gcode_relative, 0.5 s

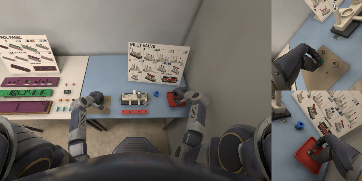R 449 -295 48, 1 -3 -100, 96 30 1, 26, tips 15 26 125, 24 67 126, 7 67 126, -10 39 65, -22 40 58. L 425 252 30, 0 0 -100, -96 28 0, 6, tips 16 -34 124, 24 -54 126, 7 -55 126, -10 -40 61, -21 -40 56. Base. Head 0 62. Camera 97 0 817, 47 0 -88, 0 -100 0

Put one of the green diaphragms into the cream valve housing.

T1 G91 G1 X-0.5 Y0.4 Z23.0 A0.0 B0.0 C0.0 S26.2
T1 M100 (little) 0.9 -1.0 0.7
T2 G91 G1 X-0.1 Y0.1 Z14.5 A0.0 B0.0 C0.0 S0.0
T2 M100 (ring) 0.1 -0.8 -1.9
T2 M100 (little) -0.3 -1.1 -2.1
